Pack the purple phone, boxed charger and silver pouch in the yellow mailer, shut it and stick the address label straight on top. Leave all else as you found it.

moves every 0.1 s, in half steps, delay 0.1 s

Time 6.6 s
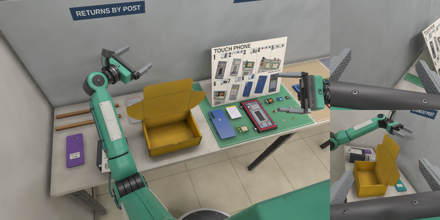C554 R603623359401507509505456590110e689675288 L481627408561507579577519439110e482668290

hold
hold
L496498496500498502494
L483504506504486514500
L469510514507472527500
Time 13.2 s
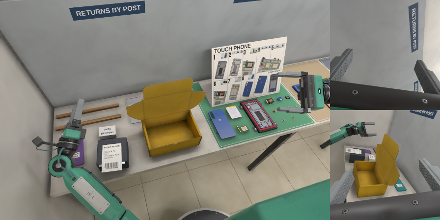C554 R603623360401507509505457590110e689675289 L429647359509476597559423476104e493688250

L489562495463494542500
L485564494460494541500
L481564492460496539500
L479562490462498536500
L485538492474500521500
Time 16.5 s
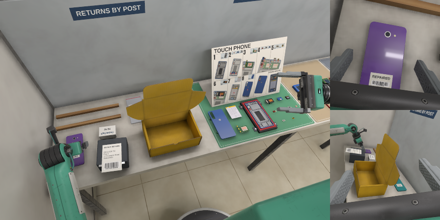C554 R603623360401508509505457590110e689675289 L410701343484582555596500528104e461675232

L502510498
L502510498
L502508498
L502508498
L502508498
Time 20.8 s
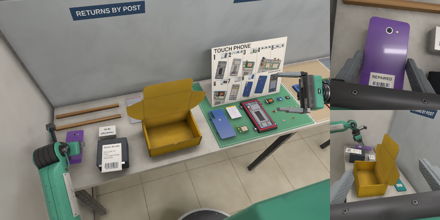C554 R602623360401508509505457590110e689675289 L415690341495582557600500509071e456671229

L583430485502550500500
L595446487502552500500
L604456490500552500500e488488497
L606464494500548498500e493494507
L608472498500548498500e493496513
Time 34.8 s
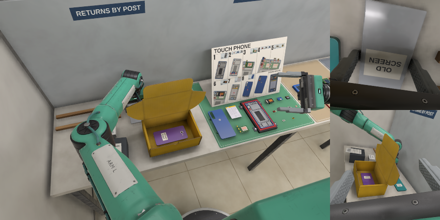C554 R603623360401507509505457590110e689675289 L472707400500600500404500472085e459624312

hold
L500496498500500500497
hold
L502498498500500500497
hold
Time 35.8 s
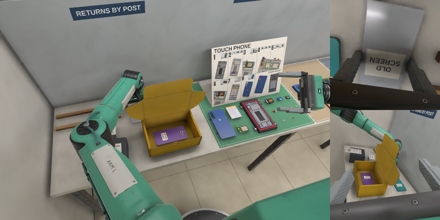C554 R603623360401507509505457590110e689675289 L472706400500600500404500472074e458624311

L500498498500500500497
hold
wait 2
L498478500500500500497
L498454502
L500430504
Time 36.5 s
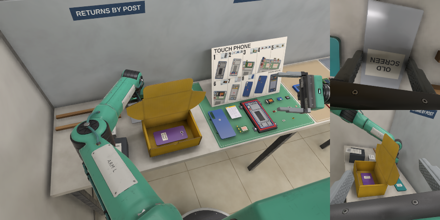C554 R603623360401507509505457590110e689675289 L472704400500600500404500472072e457622311

L502418502
L502416500
L502426496
L499444492
L499462490
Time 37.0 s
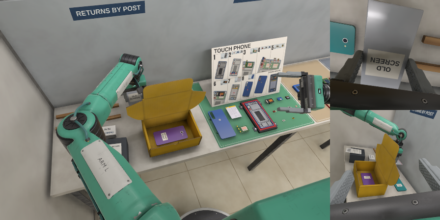C554 R603623360401507509505457590110e689675289 L473683400500600500404500472072e452613310

L499480492
hold
L500498498
hold
hold
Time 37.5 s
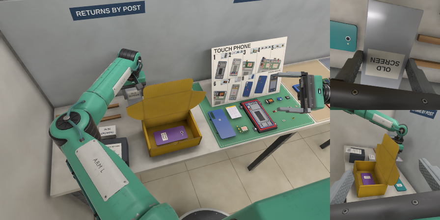C554 R603623360401507509505457590110e689675289 L472680400500600500404500472072e451612310

Le508522501
Le512540499
Le516548498
Le520550500
Le522546500
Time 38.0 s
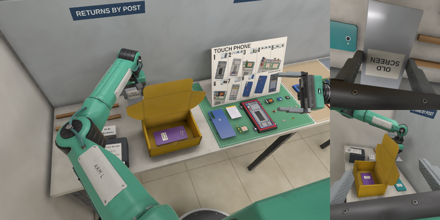C554 R603623360401507509505457590110e689675289 L472680400500600500404500472072e453622308

Le524544501
L502498498e526544501
Le528542503
Le525530503
hold
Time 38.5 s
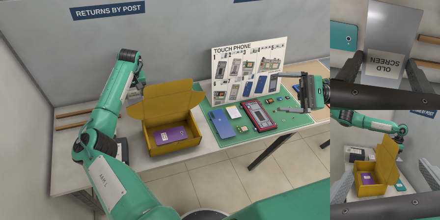C554 R603623360401507509505457590110e689675289 L472680400500600500404500472072e459633308

hold
L494500497
L471500493
L444502486500496500500
L421504475500486500500
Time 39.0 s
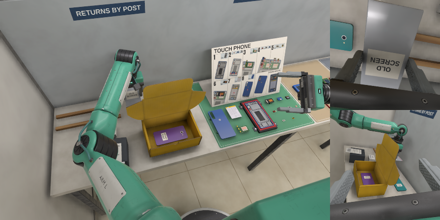C554 R603623360401507509505457590110e689675288 L466680398500600500404500470072e457632306

L407506464500476500500
L404504452500468500500e463508456
L411500440500464500500
L427498424502460500500
L444496410502454500500
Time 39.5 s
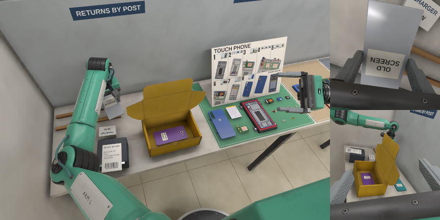C554 R603623360401507509505457590110e689675289 L442682384500600500418500443072e444634291

L472492398500448500500
L502488393498446500500e463524408
L535486401498448500500
L560486411500448500500
L580486427500452498500
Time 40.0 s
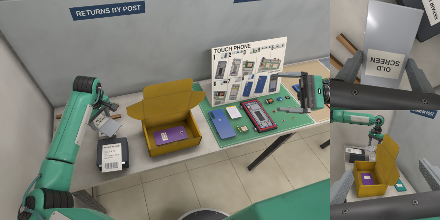C554 R603623360401507509505457590110e689675289 L444679358499600501456500410072e434640266

L592486439498456498500e494506468
L602488454498460498500e493492489
L609490466500462498500e497490506
L610490480500464500500e505494526
L614490489500466500500e511494545
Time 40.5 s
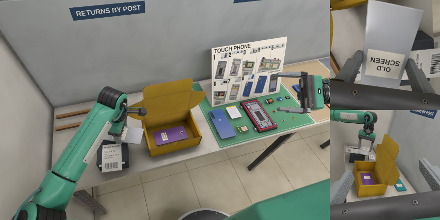C554 R603623360401507509505457590110e689675289 L471676346499600501493501400072e433639263

L613494501500468498500e521500558
L610498512500470498500e528500569
L609500524500472498500e533496581
L606502532500474500500e544498588
L599506541500480500500e556506584
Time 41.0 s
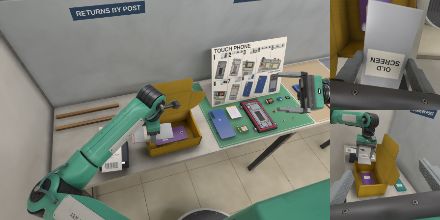C554 R603623360401508509505457590110e689675289 L501676350499600500521500402072e441638283

L588512546500486498500e553496579
L565520541e541496560
L540520532502498500500
L520514516
hold
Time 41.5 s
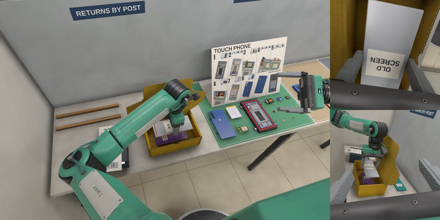C554 R603623360401507509505457590110e689675289 L517681360499600500528500404072e451639296

hold
hold
L496520504
L495546511
L497564506
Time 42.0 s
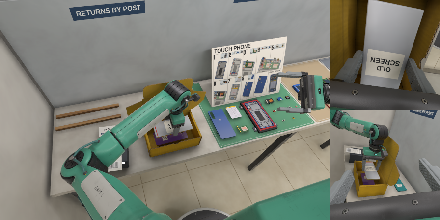C554 R603623360401507509505457590110e689675289 L517686361500600500528500404072e452641296

L498572500
L500566498
L500552498
L500528498
hold
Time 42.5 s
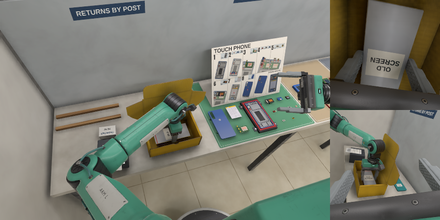C554 R603623360401507509505457590110e689675289 L517702362500600500528500404072e454646293

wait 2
L500498498
hold
L500502498
L500506498
L500510498
L500510498
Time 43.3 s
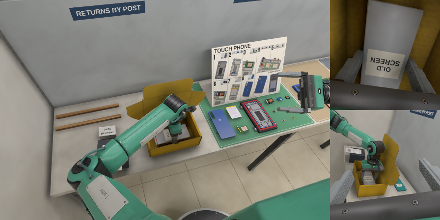C554 R603623360401507509505457590110e689675289 L517703362500600500528500404072e455646293

L500498498
hold
hold
hold
hold
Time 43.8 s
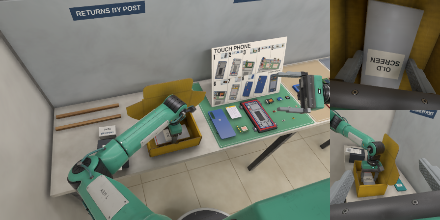C554 R603623360401507509505457590110e689675289 L517704362500600500528500404072e455646293

hold
L500498498500500500520
hold
hold
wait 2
L500478498
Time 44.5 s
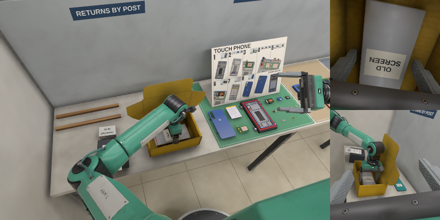C554 R603623360401507509505457590110e689675289 L517704362500600500528500404092e455646293

L500448496
L500428496
L500420496
L501424494502500496500
L505438487501500490500
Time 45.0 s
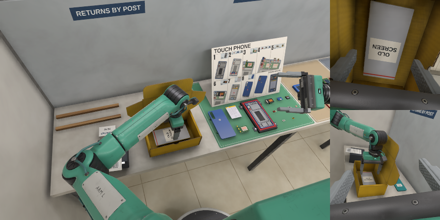C554 R603623360401507509505457590110e689675289 L517686361501600501528501404092e451640295

L511442475505502477500
L523438457510502465497
L528424449513502454500
L531410450515504450497
L526398465513504450500
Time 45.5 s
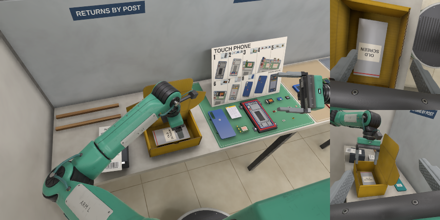C554 R603623360401507509505457590110e689675289 L523666351534593510526501403086e441639282

L518390484513504450497
L504390502511504454500
L486392516508504461497e490494487
L467402528507504471500
L450414536505502477497
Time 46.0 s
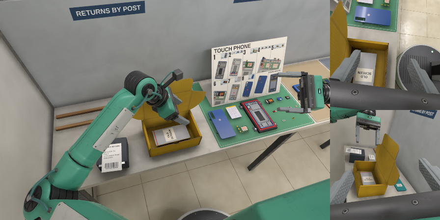C554 R603623360401507509505457590110e689675289 L522637352567573516522501403080e436637276

L432430540502502486500
L418448539501504492500
L409468534
L401488529500502502500
L398506524499502506500
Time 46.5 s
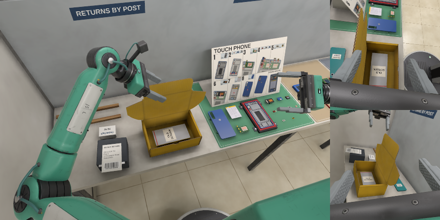C554 R603623360401507509505457590110e689675289 L499625363572568515520500402077e433630276

L397522518499502508500
L403536511499502508500
L406546509499502508500
L408558504497500510500
L415566499497500510500
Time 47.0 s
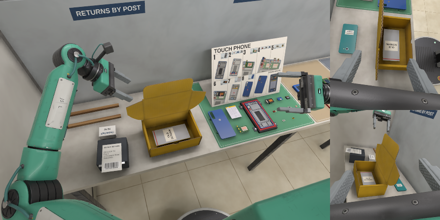C554 R603623360401508509505457590110e689675289 L471636367567573512518500402077e430627273

L423574497499502510500
L429582496499502508500
L437586495499500508500
L445590494499500508500
L453594493499500508500
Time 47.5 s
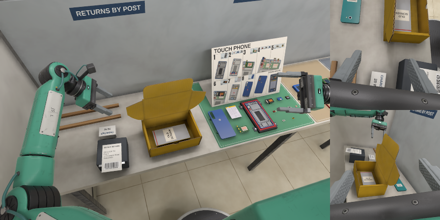C554 R603623360401508509505457590110e689675289 L451662366561578510517500401077e430630269

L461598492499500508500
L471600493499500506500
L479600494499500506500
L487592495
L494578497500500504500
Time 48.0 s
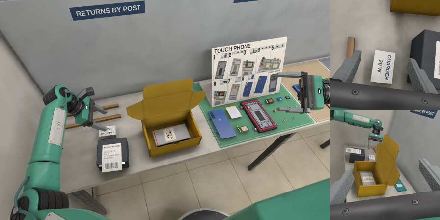C554 R603623360401508509505457590110e689675289 L444687365558581509517499401077e434637270

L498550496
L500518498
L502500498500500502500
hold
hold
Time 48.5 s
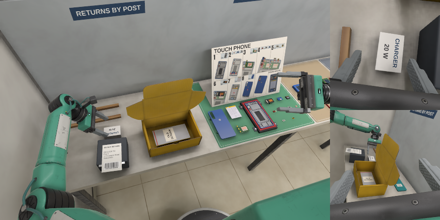C554 R603623360401508509505457590110e689675289 L444694365557582509516500401077e435639270

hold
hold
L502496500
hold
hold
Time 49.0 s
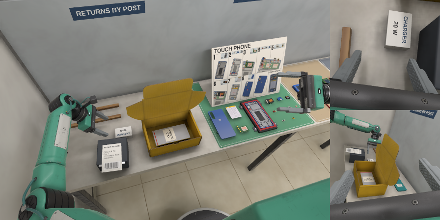C554 R603623360401508509505457590110e689675289 L444694365557582509516500401077e435639270

L520494498491500509497
L540490500480500518500
L558490498471502527500
L568494492467502532500
L561492491471500529500
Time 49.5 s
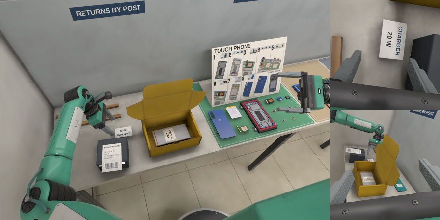C554 R603623360401507509505457590110e689675289 L457692364537592489518481403074e437637276

L545490491480500522497
L525494493489500511500
hold
hold
L502498498
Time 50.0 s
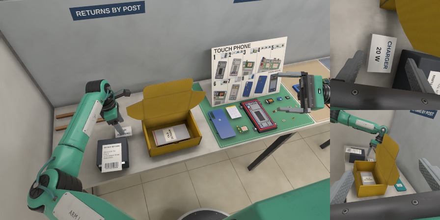C554 R603623360401507509505457590110e689675289 L461692363530594482520476405071e438636280

hold
L502500498
L502506498
L502510498
L502510500
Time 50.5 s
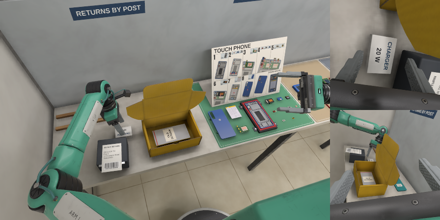C554 R603623360401507509505457590110e689675289 L462693363530594482520476405071e438637280

L502508500e509512505
L502508498
L502510498
L500510498
L500510498
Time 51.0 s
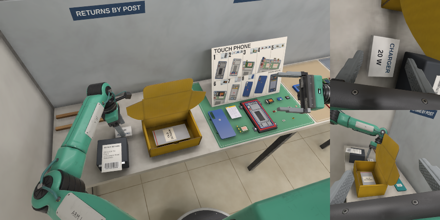C554 R603623360401507509505457590110e689675289 L462696363530594482520476405071e440639280

L500508498
L502508498
L502510498
L500510498
L500508498
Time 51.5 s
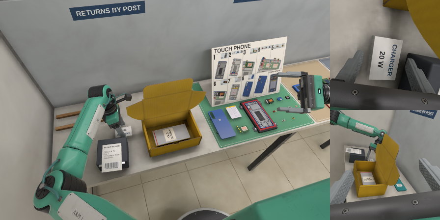C554 R603623360401507509505457590110e689675289 L462699363530594482520476405071e440640280

L502508498
L502508498
L500508498
L500508498
L502510500
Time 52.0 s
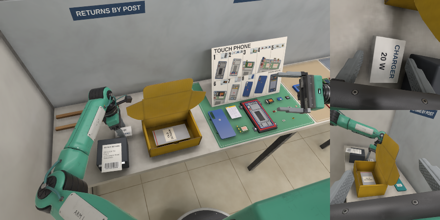C554 R603623360401507509505457590110e689675289 L462702363530594482520476405071e441641280

L502510500
L500508498
L500498498
hold
hold
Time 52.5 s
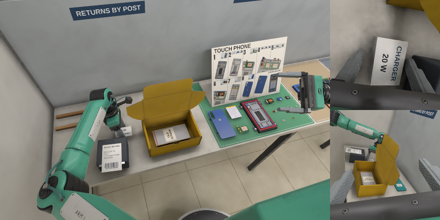C554 R603623360401507509505457590110e689675289 L462703363530594483520476405071e441641281

hold
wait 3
L500496498500500500497
hold
L502498498500500500497
L502498498
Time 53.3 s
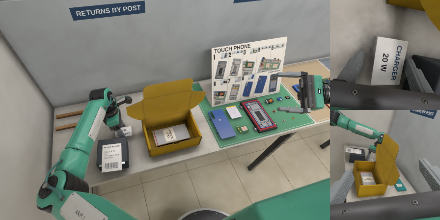C554 R603623360401507509505457590110e689675289 L462703363530594482520476405065e441641281

L502498498500500500497
hold
L500498498500500500497
hold
L500498498500500500497
